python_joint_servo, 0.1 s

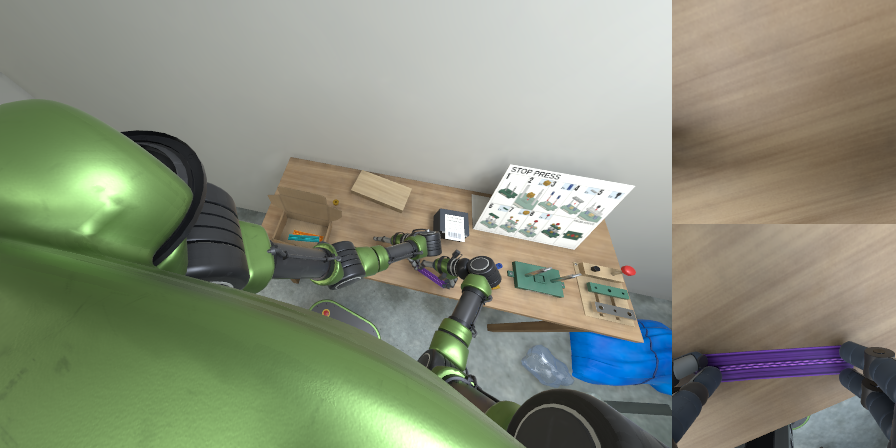R joints 10 -1 88 39 -89 86, 455 -217 21, 0 -1 -100, -13 -99 1, 92, tips 0 -58 145, 12 51 147, -12 51 147. L joints -41 26 48 -33 -96 -54, 480 -47 -3, 0 -1 -100, 15 99 -1, 126, tips 0 103 127, 12 -102 128, -12 -102 129. Torso joints 735. Base. Camera 87 29 919, 38 21 -90, 48 -88 0
right.servo_j([0.172, -0.020, 1.541, 0.685, -1.554, 1.509])
right.gripper.move(0.092)
right.move_thumb(0.000, -0.058, 0.145)
right.move_index(0.012, 0.051, 0.147)
right.move_middle(-0.012, 0.051, 0.147)
left.servo_j([-0.712, 0.446, 0.835, -0.573, -1.675, -0.949])
left.gripper.move(0.126)
left.move_thumb(0.000, 0.103, 0.127)
left.move_index(0.012, -0.102, 0.128)
left.move_middle(-0.012, -0.102, 0.129)
torso.move(0.735)
base.move(0.000, 0.000, 0.000)

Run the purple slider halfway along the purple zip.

right.servo_j([0.182, -0.019, 1.539, 0.678, -1.562, 1.501])
right.gripper.move(0.090)
right.move_thumb(0.000, -0.055, 0.145)
left.servo_j([-0.720, 0.461, 0.795, -0.588, -1.677, -0.931])
left.move_index(0.012, -0.105, 0.127)
left.move_middle(-0.012, -0.103, 0.128)
